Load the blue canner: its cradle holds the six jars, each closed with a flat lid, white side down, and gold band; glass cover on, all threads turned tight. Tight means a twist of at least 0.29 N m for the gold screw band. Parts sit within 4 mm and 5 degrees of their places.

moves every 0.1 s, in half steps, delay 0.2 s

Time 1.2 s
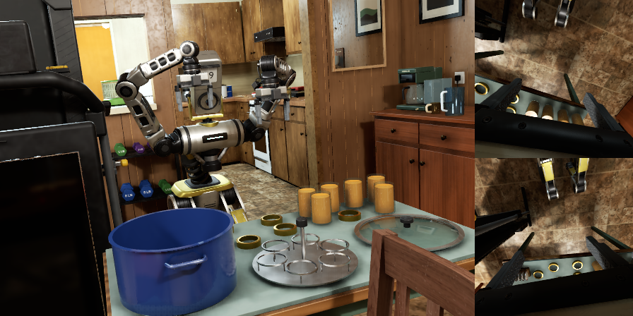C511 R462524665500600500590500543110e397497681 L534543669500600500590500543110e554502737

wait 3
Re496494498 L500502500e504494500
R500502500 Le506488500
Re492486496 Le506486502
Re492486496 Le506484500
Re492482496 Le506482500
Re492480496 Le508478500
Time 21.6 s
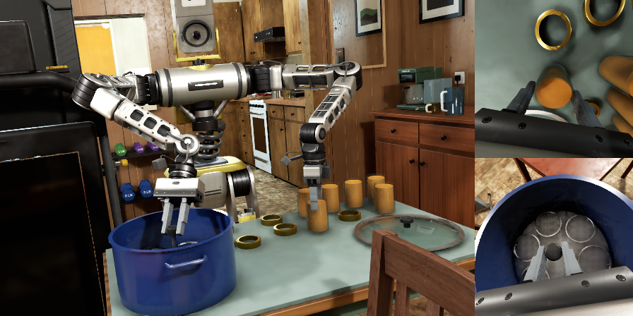C511 R457584493481582446406500533027e409499538 L553598566500600500533500594065e593506615

R500508500 L500482500
R500504502500500500523 L498468500
L482450501500504500500e502472500
L458436505500506500500
L430440510500510500500
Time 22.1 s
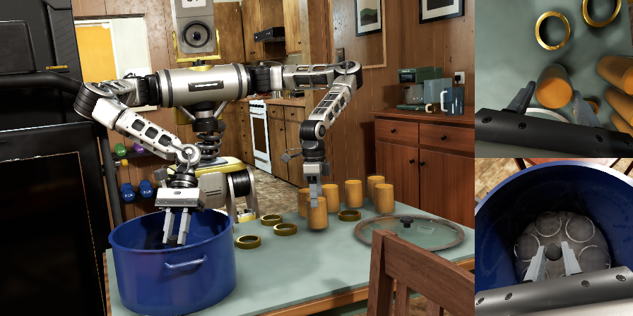C511 R457589492481582445406500533034e409505538 L553594567500600500533500594065e594505616

R500498500 L410456513500514500500
R500486500 L398480515500516500500
R500472500 L394496513500516500500
R498462506502502498500 L396514515500516500500
R496456516504506494500 L398524515500516502500e440522426
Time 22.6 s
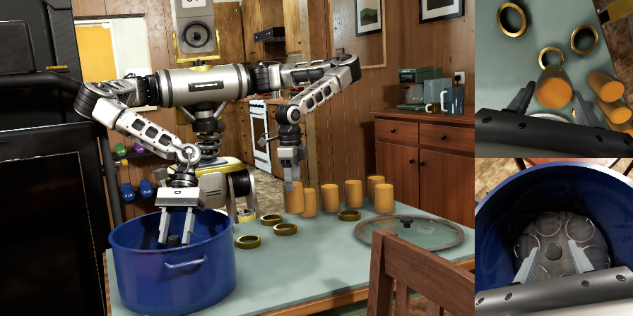C511 R457588492481582446406500533050e409504538 L534583569500600500543500590065e589500607

R485452540508516488500 L407530515500514502500e438526434
R478450567515524482528 L422532512500512500500e440528444
R469454593521534477500 L444526508500508500500e457522463
R465460609525540473500 L466516505500506502500
R462478619529546475500 L486506502
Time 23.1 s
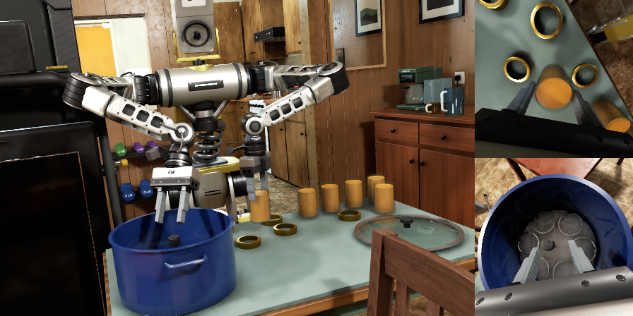C511 R454577501483586453410505542057e400497540 L509589573500600500554500584065e574507589

R460496623531548477500e435500530 L496500502
R460516625533550479500
R462532623533550483500
R465554615530546487500
R467568603528542489500
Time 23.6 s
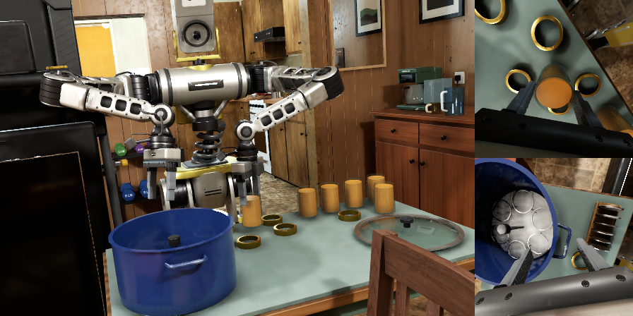C511 R445572531491598481436509577078e382496548 L504592574499600500556500583065e570509586

R473576585524534493500
R480574565520526497500
R489558538512516498500
R496540516e504510496
R498520504e506504496
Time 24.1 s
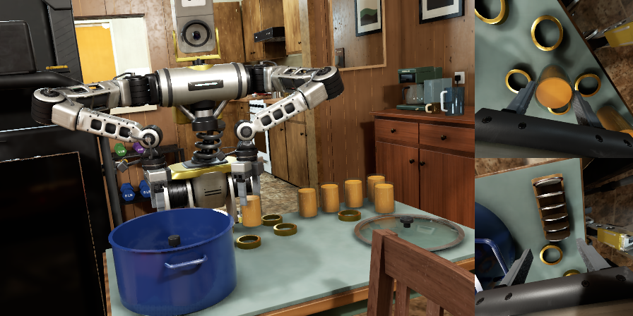C511 R437589556497600507467493594078e373506554 L504592574499600500556500583065e570509586

R500506500
hold
hold
L498510500
L498522500502500498500
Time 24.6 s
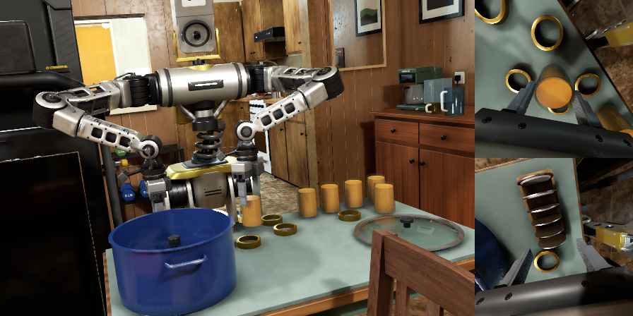C511 R437595559498600509469491595078e373508554 L505592574499600500556500583065e570509586

L500526500
L500522500
hold
L500504500500500500515
hold
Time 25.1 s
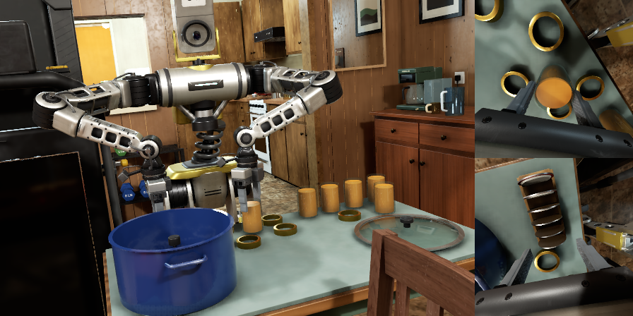C511 R437595558498600509469491595078e373508554 L504597574500600501556499583065e569512586

hold
hold
L500498502
L500486500
L500472500
L502464500500494500500
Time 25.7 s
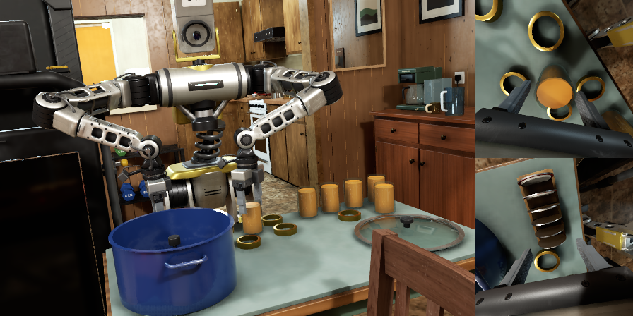C511 R437595558498600509469491595078e373508554 L504598574500600501557499582080e568512586

L504466500500486500500
L510472498500466500500
L518476497500446500500
L524476495500424500500
L530476495500406498511e527492523
